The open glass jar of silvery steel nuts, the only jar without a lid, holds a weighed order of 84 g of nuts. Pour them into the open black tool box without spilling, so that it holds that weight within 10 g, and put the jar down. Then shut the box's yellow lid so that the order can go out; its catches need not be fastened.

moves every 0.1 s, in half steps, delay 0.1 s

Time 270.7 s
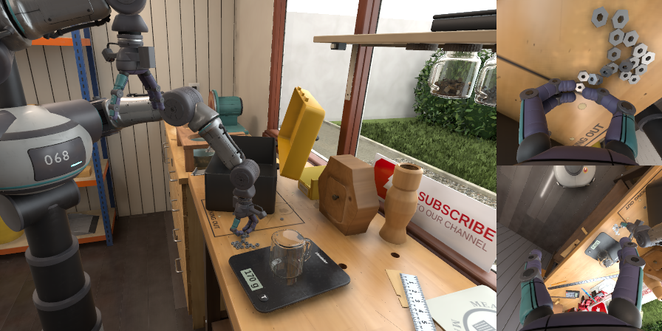C522 R454526377500600500546500589083t500450596i508549597m492549597e405503364 L501615419500600500426500433006t500509584i508491585m492492585e462534430

Li500501500m500501500
Lt500499500i500502500m500501500
Lt500498499
Lt500499500i500501500
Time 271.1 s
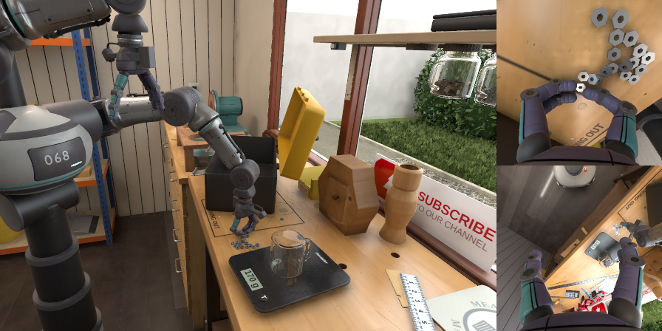C522 R454526377500600500546500589083t500450596i508549597m492549597e405503364 L501615419500600500426500433005t500509584i508492585m492493584e462534430

Lt500499499m500501500
Lt500498499i500502499
Lt500499500i500501500m500500501
Lt500498499i500502499m500501500
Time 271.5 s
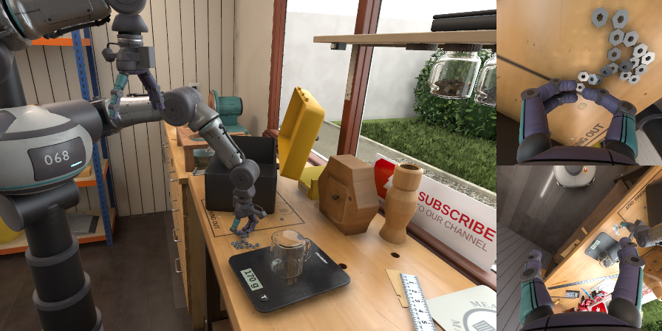C522 R454526377500600500546500589083t500450596i508549597m492549597e405503364 L501615419500600500426500433004t500508584i508492585m492494584e462534430

L500496500
L500490500t500499500i500502500m500499500
L498480503m500499500
L497448518
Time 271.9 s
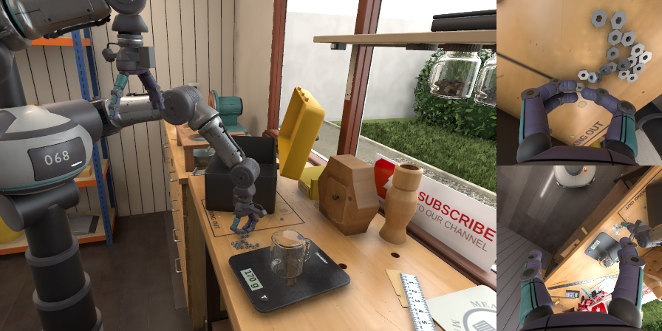C522 R454526377500600500546500589083t500450596i508549597m492549597e405503364 L501614419500600500426500433003t500508584i508492585m492494585e461534430

L497416532t500499500i500503499e486432534
L495400541
L496400544t500498500i500503498
L496406554
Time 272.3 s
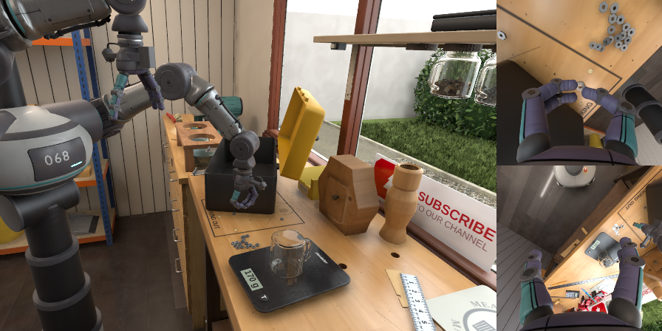C522 R454526377500600500546500589083t500450596i508549597m492549597e405504364 L500596426501600500426500433004t500508585i508493586m492493585e458521436

L497418567
L499446585t500498499i500503498
L499474598
L499506598
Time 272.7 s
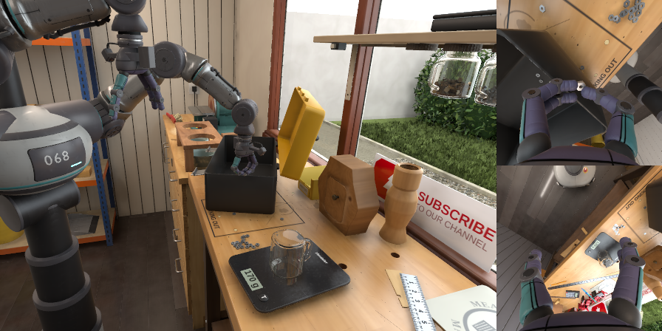C522 R454526377500600500546500589083t500450596i508549597m492549597e405504364 L500581442501600500426500433003t500508585i508493585m492493585e452510447

L500532586t500497498
L501542554
L501540520
L500526503t500497497
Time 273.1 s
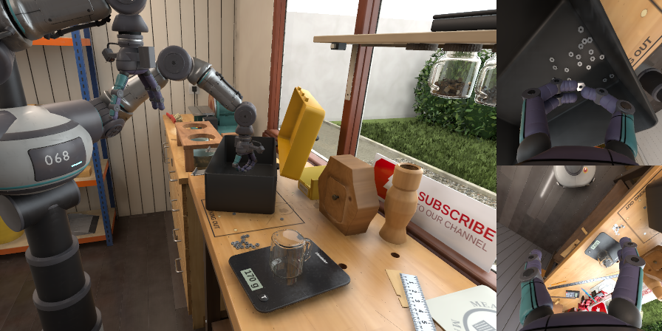C522 R454526377500600500546500589083t500450596i508549597m492549597e405504364 L500588458500600500426500433003t500508585i508493585m492493585e453512457

hold
Li500504498
hold
hold
